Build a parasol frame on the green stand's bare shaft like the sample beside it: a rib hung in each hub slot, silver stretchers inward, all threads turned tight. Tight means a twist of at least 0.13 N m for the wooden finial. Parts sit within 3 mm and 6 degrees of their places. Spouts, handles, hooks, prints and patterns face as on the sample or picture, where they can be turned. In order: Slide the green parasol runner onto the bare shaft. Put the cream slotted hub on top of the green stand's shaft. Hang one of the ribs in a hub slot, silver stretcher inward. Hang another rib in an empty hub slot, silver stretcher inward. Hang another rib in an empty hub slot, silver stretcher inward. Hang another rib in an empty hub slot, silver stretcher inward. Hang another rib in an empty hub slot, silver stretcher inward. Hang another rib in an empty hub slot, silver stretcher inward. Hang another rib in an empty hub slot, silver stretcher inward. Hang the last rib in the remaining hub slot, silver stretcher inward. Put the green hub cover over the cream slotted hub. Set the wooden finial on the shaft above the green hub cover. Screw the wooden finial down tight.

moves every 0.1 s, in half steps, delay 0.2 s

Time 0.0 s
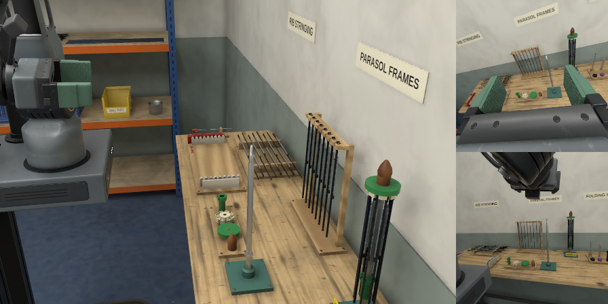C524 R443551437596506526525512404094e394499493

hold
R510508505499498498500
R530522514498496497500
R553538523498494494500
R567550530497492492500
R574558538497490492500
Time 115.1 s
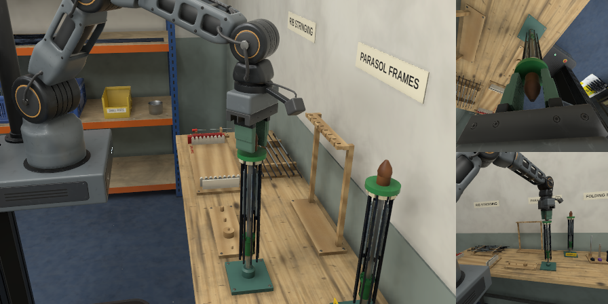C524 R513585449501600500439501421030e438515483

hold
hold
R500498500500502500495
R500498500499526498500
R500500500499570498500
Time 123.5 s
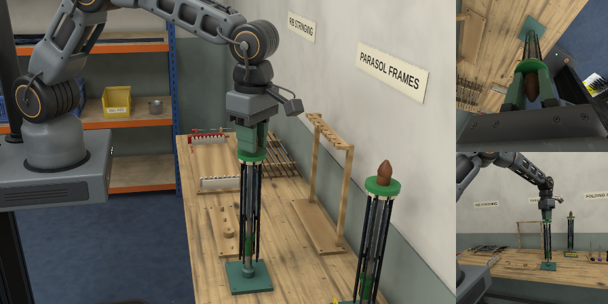C524 R513586448501600500432501426023e438515483

R500500500499608498500
R500500500499610498500
R500500500500608500500
R501500502500608500500
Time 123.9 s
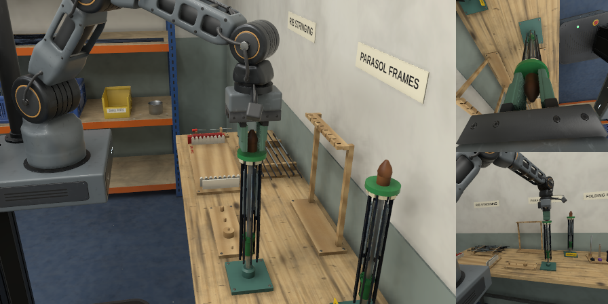C524 R513586448501600500400501497023e438515483

R501500502499608498500
R501500502499608498500
R500500500499610498500
R500500500499610498500
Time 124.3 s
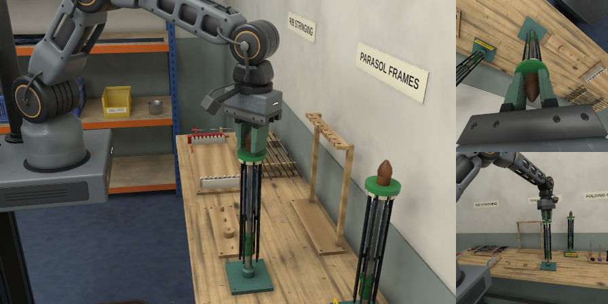C524 R513586448501600500430500572023e438515483

R500500500499608498500
R500500500500608500500
R500500500500610500500
R500500500499608498500
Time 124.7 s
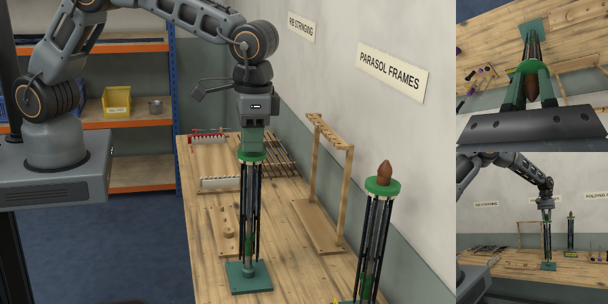C524 R513586449501600500506500600023e438515483

R500500500499608498500
R500500500500608500500
R500500500500610500500
R500500500500610500500
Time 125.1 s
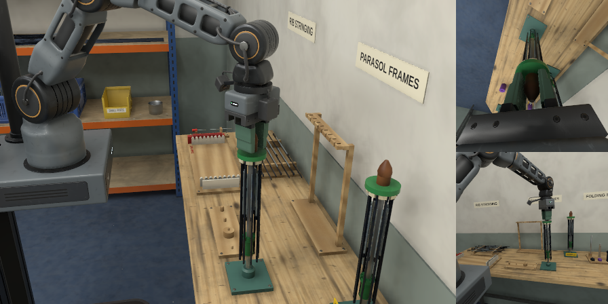C524 R513586449501600500578499562023e438515483

R500500500499608498500
R500500500499608498500
R500500500499608498500
R500500500499608498500
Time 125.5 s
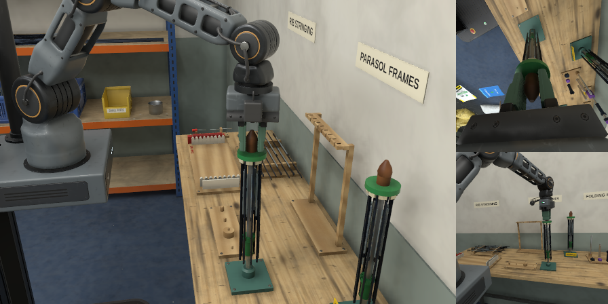C524 R513586449501600500599499483023e438515483

R500500500499608498500
R500500500499608498500
R500500500499610498500
R500500500499610498500
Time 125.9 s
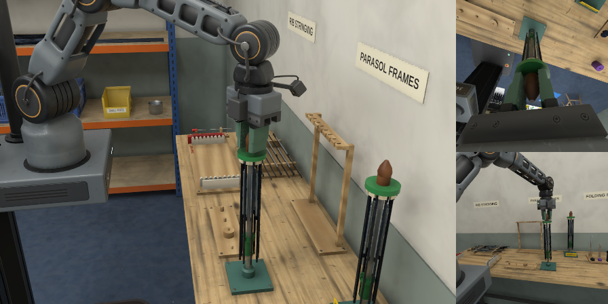C524 R513586449501600500554500416023e438515483

R500500500499584498500
R500500500498538501500
R500500500498510501500
hold
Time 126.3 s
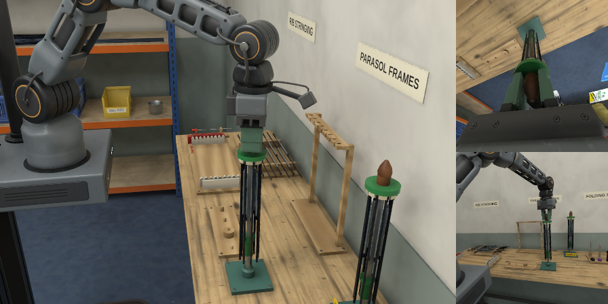C524 R513586449501600501481501402023e438515483

hold
R500500500500498500510
R500500500500498500508
hold
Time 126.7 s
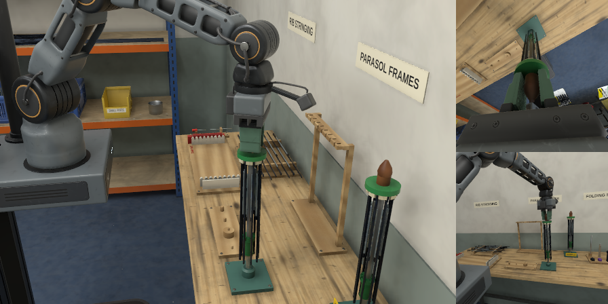C524 R513586448501600500477501403023e438515483

hold
hold
hold
R500500500500476500500
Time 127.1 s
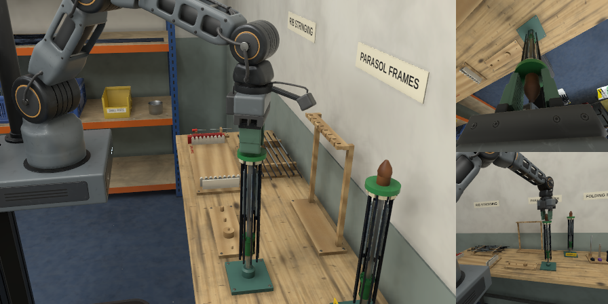C524 R513586449501600500477501403031e438515483

R500500500500432500500
R500500500500402500500
R500500500500392500500
R500500500501390502500
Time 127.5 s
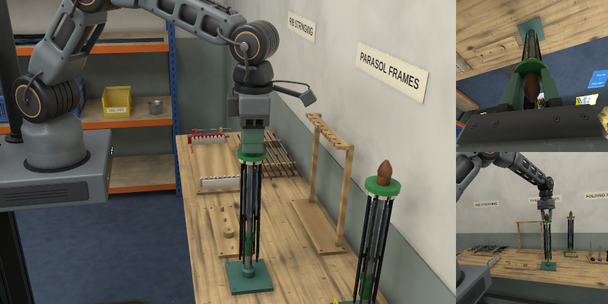C524 R513586449501600500511500401031e438515483

R500500500501390502500
R500500500500392500500
R500500500500392500500
R500500500500392500500
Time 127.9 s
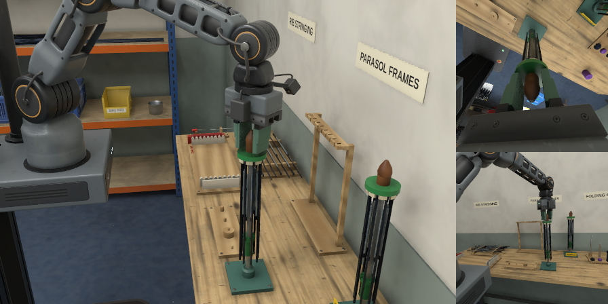C524 R513586449501600500575500434031e438515483

R500500500501390502500
R500500500501390502500
R500500500500392500500
R500500500500392500500
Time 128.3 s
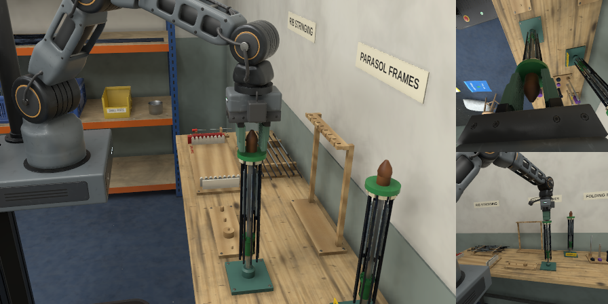C524 R513586449501600500598499521031e438515483

R500500500500392500500
R500500500500390500500
R500500500501392502500
R500500500499392503500
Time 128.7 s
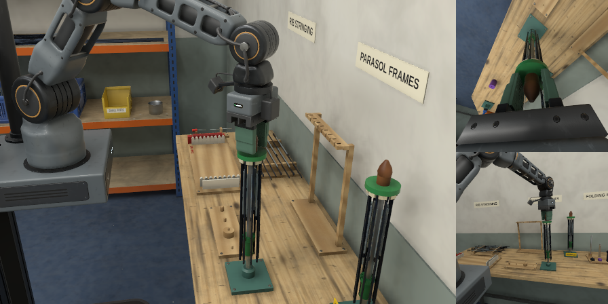C524 R513586449501600500550499587031e438515483

R500500500500392500500
R498500501500390500500
R500500500500392500500
R500500500500392500500
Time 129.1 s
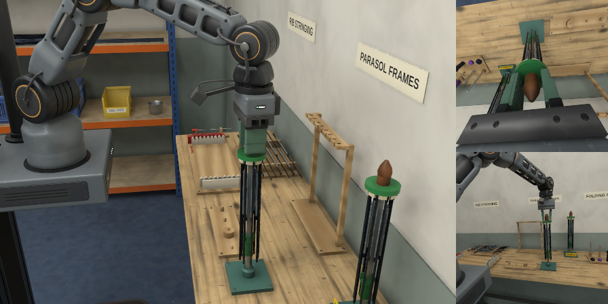C524 R513586449501600500469500595031e438515483

R500500500501390502500
R500500500501392502500
R500500500500392500500
R500500500500392500500
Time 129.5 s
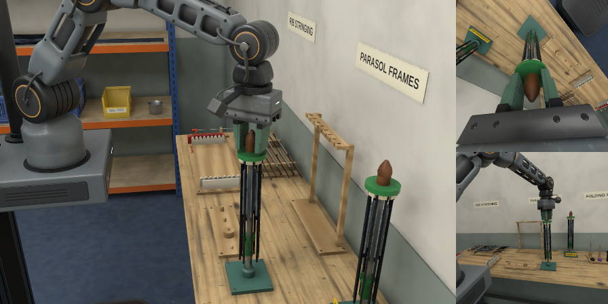C524 R513586449501600501409501541031e438515483

R500498500500392500500
R500500500500390500500
R500500500500392500500
R500500500500418500500
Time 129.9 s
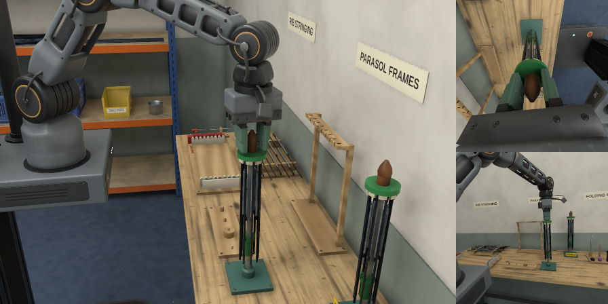C524 R513586449501600500409501459031e438515483

R500500500500460500500
hold
hold
R500500500500500500487
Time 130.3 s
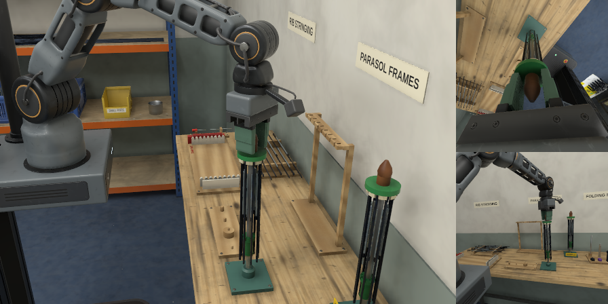C524 R513586449501600500438501421031e438515483

hold
hold
hold
hold
hold
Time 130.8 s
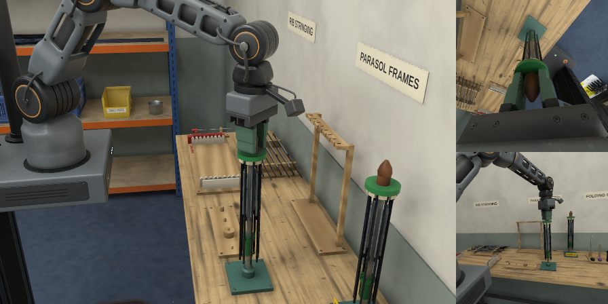C524 R513586449501600500439501421024e438515483

R500500500500526500500
R500500500500570500500
R500500500500598500500
R500500500500608500500
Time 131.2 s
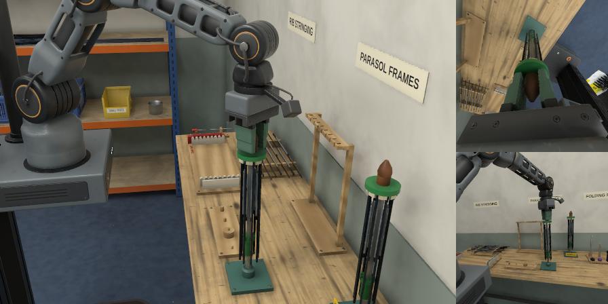C524 R513586449501600500427501432023e438515483

R500500500500610500500
R500500500499608498500
R500500500499608498500
R500500500500608500500
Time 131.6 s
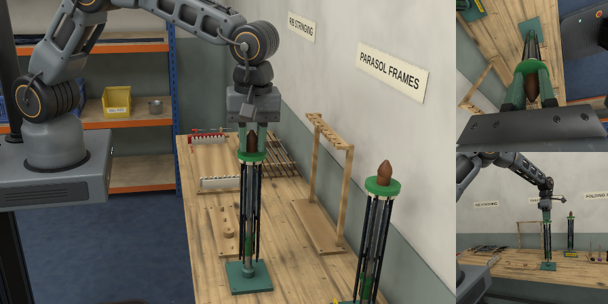C524 R513586449501600500400501507023e438515483

R500500500499610498500
R500500500499610498500
R500500500500608500500
R500500500500608500500
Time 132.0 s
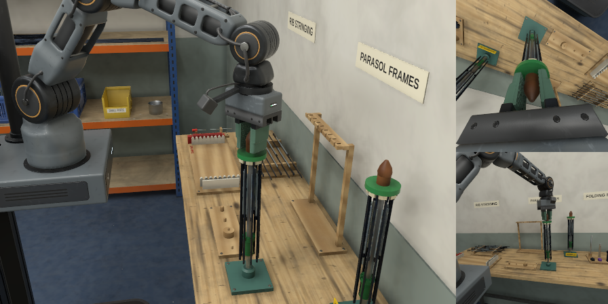C524 R513586449501600500438501579023e438515483

R500500500499610498500
R500500500499610498500
R500500500500608500500
R500500500500608500500
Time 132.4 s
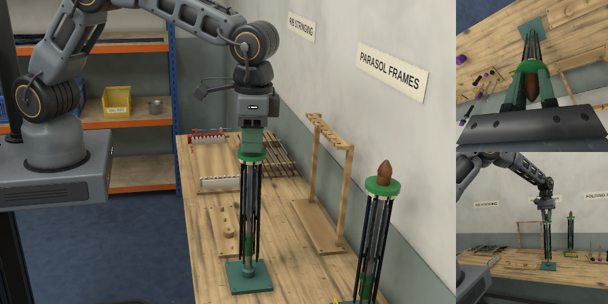C524 R513586449501600500507500600023e438515483

R500500500499610498500
R500500500499608498500
R500500500500608500500
R500500500500610500500
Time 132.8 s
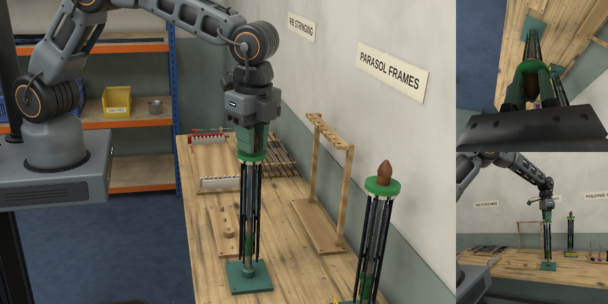C524 R513586448501600500585499553023e438515483

R500500500499610498500
R500502500499608498500
R501502502499608498500
R501502502499610498500
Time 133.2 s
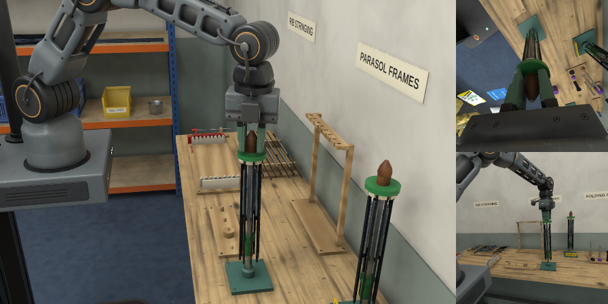C524 R513586448501600500596499473023e438515483

R501502502499610498500
R500502500499608498500
R500502500499608498500
R500502500499610498500
